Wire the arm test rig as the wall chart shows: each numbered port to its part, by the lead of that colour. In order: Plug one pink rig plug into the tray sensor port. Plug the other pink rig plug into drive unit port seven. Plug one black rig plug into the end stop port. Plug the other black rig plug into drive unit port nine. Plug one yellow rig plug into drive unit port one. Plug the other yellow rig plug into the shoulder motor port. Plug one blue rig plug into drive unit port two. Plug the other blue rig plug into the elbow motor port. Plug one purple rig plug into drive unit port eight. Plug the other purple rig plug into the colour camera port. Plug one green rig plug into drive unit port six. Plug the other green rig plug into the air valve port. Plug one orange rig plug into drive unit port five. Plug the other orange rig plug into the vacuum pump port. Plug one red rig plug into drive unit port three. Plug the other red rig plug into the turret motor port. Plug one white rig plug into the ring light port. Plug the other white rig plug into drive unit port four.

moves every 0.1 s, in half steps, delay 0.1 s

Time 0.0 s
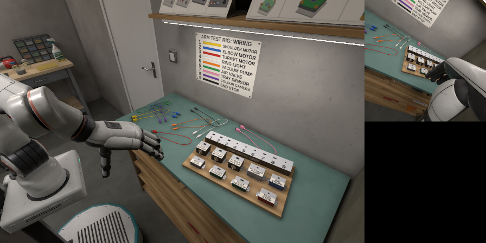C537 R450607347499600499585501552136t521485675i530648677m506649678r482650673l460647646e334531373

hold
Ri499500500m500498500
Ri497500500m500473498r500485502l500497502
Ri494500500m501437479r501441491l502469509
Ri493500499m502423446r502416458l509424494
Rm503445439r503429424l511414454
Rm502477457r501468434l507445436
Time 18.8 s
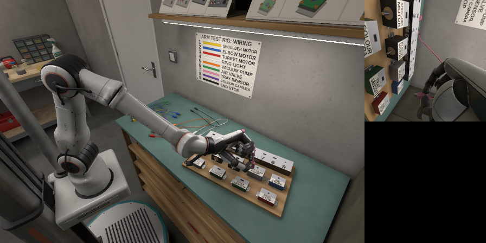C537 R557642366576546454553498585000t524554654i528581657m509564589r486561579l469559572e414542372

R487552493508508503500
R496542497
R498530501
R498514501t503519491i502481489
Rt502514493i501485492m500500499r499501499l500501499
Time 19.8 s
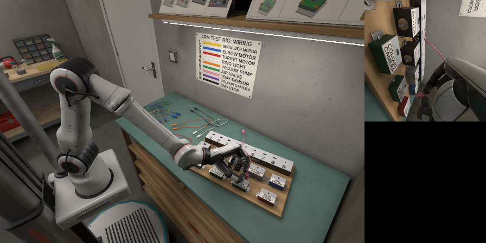C537 R554655364570554453559493580000t524553654i526581657m509564587r486562578l468560571e420544372

hold
hold
hold
R497508511496500502500
R493518522493498504500
R493518522493498504500
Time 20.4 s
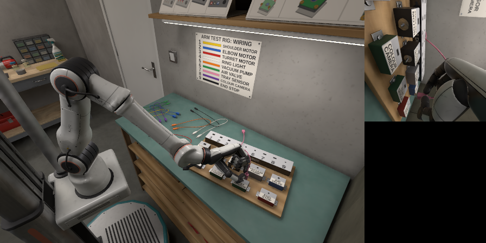C537 R554656365570554453559494580000t524553654i526580657m509565588r486562579l469560572e420545372

R492514515495500503500
R495506507
hold
R498498501
hold
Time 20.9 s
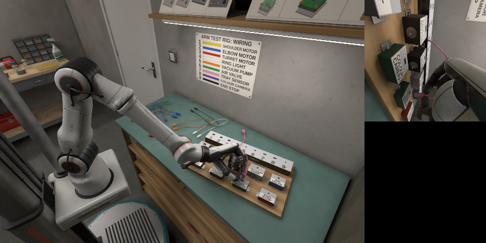C537 R553659368569553451559498581000t524553654i526580657m509565588r486562579l469560572e421545374

hold
hold
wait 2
R500500500
R500504500
R501506502501500502500
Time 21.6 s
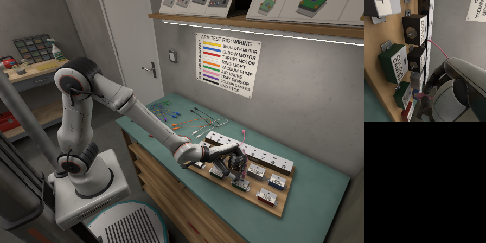C537 R553659368569553451559498581000t524553654i526580657m509565588r486562579l469560572e421545374

R501508502
R501506502
R498508501
R498506501
R498506501
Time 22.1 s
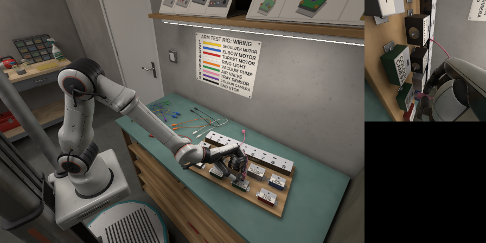C537 R553662369569554451559498581000t524553654i526580657m509565588r486562579l469560572e423546374

R500504500
R499504498
R497504499
R497504499t502511495i502489494m500499501r499500500
R497504499t502513494i502487492
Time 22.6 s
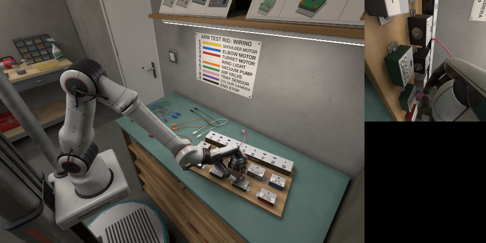C537 R553663369569554451559498581000t524553654i526580657m509565588r486562579l469560572e424547374

R496506497t503515493i503484491
R495506496t503517492i503483490
Rt504519490i503481488
R497506495t504521489i502479487
hold
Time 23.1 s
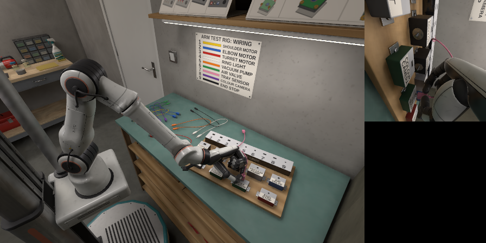C537 R553663369569554452559498581000t524554654i528581657m509564589r485561579l469560572e425547373

hold
hold
hold
hold
hold
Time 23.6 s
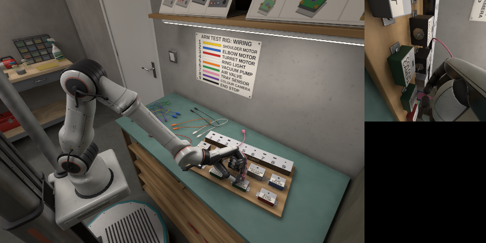C537 R553664368569554452559498581000t523554654i526581657m509564589r485561579l469560572e425547373

hold
hold
R498504496
R495504496
hold
R497506495
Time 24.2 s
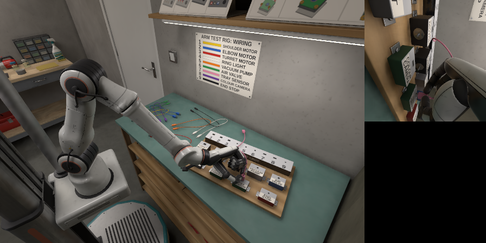C537 R553664368569554452559498581000t523554654i526581657m509564589r485561579l469560572e425547373

R499508494
R499510494
R500514496
R498516496
R497516495
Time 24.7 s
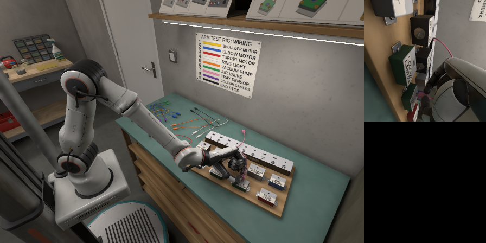C537 R553664368569554452559497581000t523554654i526581657m509564589r485561579l469560572e425547373

R495516494
R496518493
R501520493
R500522496
R498516496
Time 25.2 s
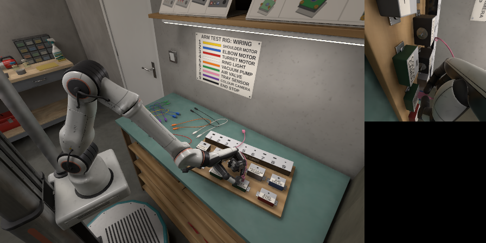C537 R553665368569554452559497581000t523554654i526581657m509564589r485561579l469560572e426547373

R498518496
hold
hold
R496506497t504519490i504480488m500500501r500500501
R497498499t503510495i503489493m500499506r500498505l501498503
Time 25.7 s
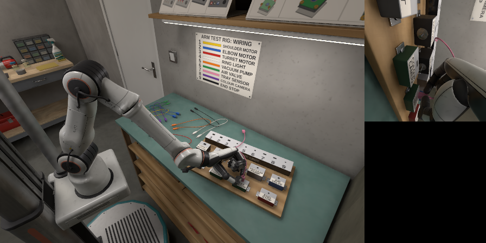C537 R553665368569554452559497581000t523554654i526581657m509564589r485561579l469560572e426547373

R497496499t501496500i500502498m500498512r501495507l502497508
Rt500489502i497509499m500501511r500497512l501498507
Rt500488502i498510500m500500509l500499505
R496496502t500491500i498508500m500499505r500500506l500499502
R488484508t500498499i499502500m500499504r500500503l500500502
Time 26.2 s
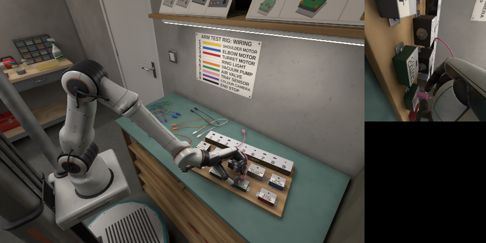C537 R552665368569554451559498581011t524544656i525590656m509563603r486557592l469557580e425547373

R479470516i500499500l501500502
R473448518l501500502
R478430514l501500502
R485408510497498499500l500500502
R489398506493492499500l500499502
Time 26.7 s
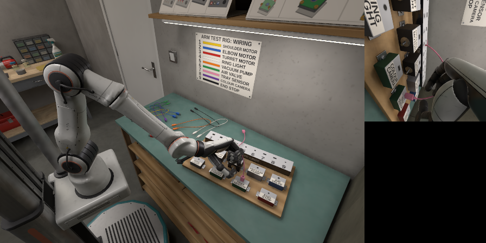C537 R547652372569553451558498581012t524543655i525590656m509562606r486557594l470556583e414542375

R493428499478478496500
R493466495464466492500
R494492492457460491500
R493498490457456491500
R492502488458456493500
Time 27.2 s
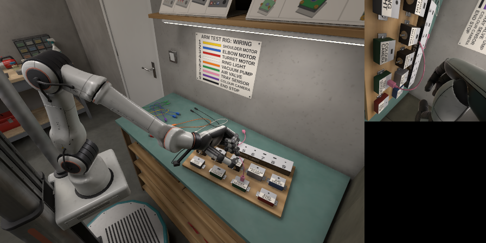C537 R546638372585535460535520591012t524543655i525590656m509562606r486557594l469555585e402539374

R491504487458454493500
R490502485459454494500
R492502484460454496500
R493500486460454496500
R494500485461454498500
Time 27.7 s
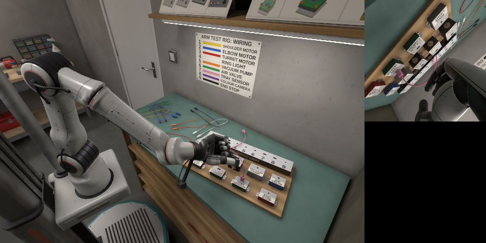C537 R544637370598519490498555584012t524543655i525590656m509562606r486557594l469555585e404540371

R494498485462454500500
R496498484460452501500
R497496486459454503500
R498496488459454503500
R498494488459456503500
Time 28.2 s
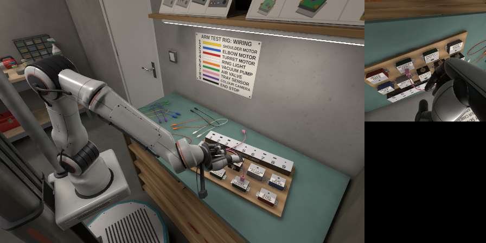C537 R543636368594522527467581548012t524543655i525590656m509562606r486557594l469555585e408541368

R499494489457456504500
R500494491455456505500
R500494491456458507500
R501492493455458508500
R502492495453458509500
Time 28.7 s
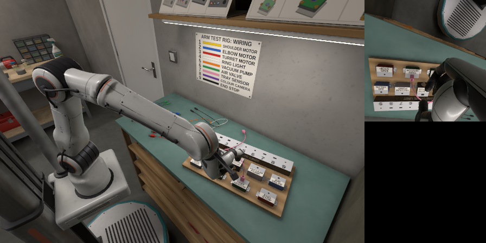C537 R541636366575542551454589496012t524543655i525590656m509562606r486557594l469555585e413542367

R502492495454460511500
R501492497454462511500
R500492500452462511500
R501492502450462512500
R501492502450464512500
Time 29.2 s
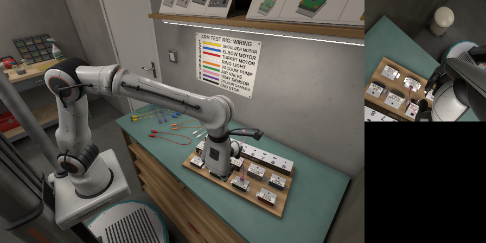C537 R540635365550571550459570442012t524543655i525590656m509562606r486557594l469555585e418544370

R501492502450468512500
R499494503449468515500
R498496505449470515500
R498496505448470513500
R498492505451472514500
